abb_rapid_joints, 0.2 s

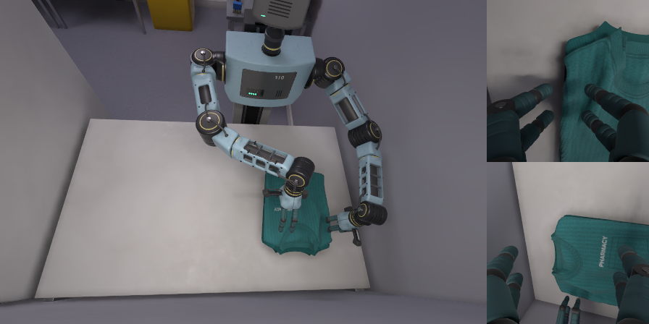R joints 89 -3 -78 60 69 -92 -119, 570 59 252, 26 0 -97, -97 0 -26, 112, tips 19 -66 131, 19 66 131, -19 66 131, -19 -66 131. L joints 65 37 -57 57 -110 90 -74, 595 307 110, 1 -11 -99, 2 -99 11, 36, tips 19 27 131, 19 -26 131, -19 -25 131, -19 25 131. Torso joints 729. Base. Camera 767 -158 1056, -43 9 -90, 1 100 9
T_ROB_R: MoveAbsJ [88.9,-3.1,-78.0,59.6,69.3,-92.4,-119.4], vmax, fine, tool0;
T_ROB_R: g_MoveTo 111.7;
T_ROB_R: Set_thumb [19.0,-65.6,130.7];
T_ROB_R: Set_index [18.6,66.0,130.8];
T_ROB_R: Set_middle [-18.6,66.2,131.2];
T_ROB_R: Set_ring [-18.6,-66.1,130.9];
T_ROB_L: MoveAbsJ [64.8,36.5,-57.5,57.1,-110.1,90.3,-74.4], vmax, fine, tool0;
T_ROB_L: g_MoveTo 36.0;
T_ROB_L: Set_thumb [18.7,26.7,131.2];
T_ROB_L: Set_index [18.6,-25.5,131.1];
T_ROB_L: Set_middle [-18.6,-25.3,130.7];
T_ROB_L: Set_ring [-18.6,25.0,130.9];
Set_torso [728.7];
Set_base [0.0,0.0,0.0];

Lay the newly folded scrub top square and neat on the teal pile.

T_ROB_R: MoveAbsJ [88.9,-3.1,-78.0,59.5,69.3,-92.4,-119.4], vmax, fine, tool0;
T_ROB_R: Set_index [18.6,65.6,130.8];
T_ROB_R: Set_ring [-18.6,-65.4,130.7];
T_ROB_L: MoveAbsJ [65.1,36.7,-57.4,57.6,-110.0,91.0,-73.3], vmax, fine, tool0;
T_ROB_L: g_MoveTo 38.6;
T_ROB_L: Set_thumb [18.7,27.3,131.4];
T_ROB_L: Set_index [18.6,-27.7,131.4];
T_ROB_L: Set_middle [-18.6,-27.3,131.2];
T_ROB_L: Set_ring [-18.6,27.0,131.2];
Set_base [0.0,0.1,0.0];
